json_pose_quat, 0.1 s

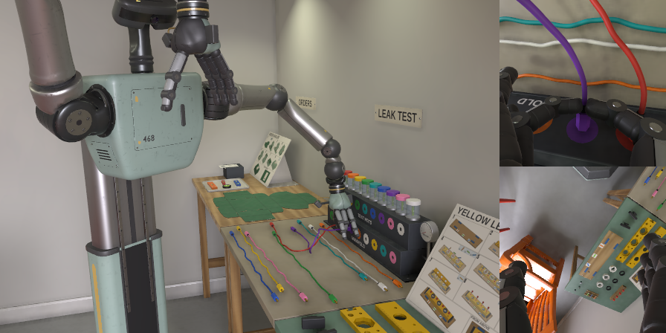R 455 -166 586, 0 0 -100, 0 100 0, 126, tips 0 -75 145, 23 74 147, 0 74 147, -23 74 147. L 277 671 44, 17 -5 -98, -78 61 -17, 1, tips 0 11 128, 23 -77 145, 0 -7 130, -23 -84 143. Base. Camera 1111 -754 628, -66 73 -20, 75 66 -4
{"right": {"position": [0.455, -0.166, 0.586], "rotation": [0.001, 0.000, -1.000, 0.000], "gripper": 0.126, "thumb": [0.000, -0.075, 0.145], "index": [0.023, 0.074, 0.147], "middle": [0.000, 0.074, 0.147], "ring": [-0.023, 0.074, 0.147]}, "left": {"position": [0.277, 0.671, 0.044], "rotation": [0.066, -0.438, 0.894, -0.062], "gripper": 0.001, "thumb": [0.000, 0.011, 0.128], "index": [0.023, -0.077, 0.145], "middle": [0.000, -0.007, 0.130], "ring": [-0.023, -0.084, 0.143]}, "base": [0.000, 0.000, 0.000]}

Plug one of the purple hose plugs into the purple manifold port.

{"right": {"position": [0.456, -0.165, 0.586]}, "left": {"position": [0.291, 0.684, 0.046], "rotation": [0.074, -0.437, 0.894, -0.062], "gripper": 0.000, "thumb": [0.000, 0.000, 0.121], "middle": [0.000, 0.013, 0.116], "ring": [-0.023, -0.089, 0.140]}}
